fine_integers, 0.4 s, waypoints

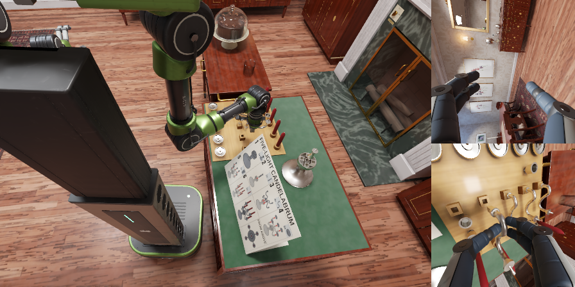R 309 -487 941, 47 -3 -88, 88 5 47, 5, tips 0 -10 145, 12 11 146, -12 12 147. L 501 326 1232, 95 24 -18, -17 -4 -98, 80, tips 0 49 146, 12 -48 147, -12 -48 147. Base. Camera -368 -304 1817, 53 -1 -85, 2 -100 2
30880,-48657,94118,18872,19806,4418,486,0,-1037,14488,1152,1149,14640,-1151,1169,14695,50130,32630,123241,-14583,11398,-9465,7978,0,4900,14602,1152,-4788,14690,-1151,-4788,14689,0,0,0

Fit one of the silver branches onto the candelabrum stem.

28160,-51694,96560,22687,13471,3123,0,0,976,13433,1152,-433,13976,-1151,-546,13958,50146,32598,123243,-14594,11401,-9471,7995,0,4924,14600,1152,-4789,14646,-1152,-4789,14646,5,-5,1
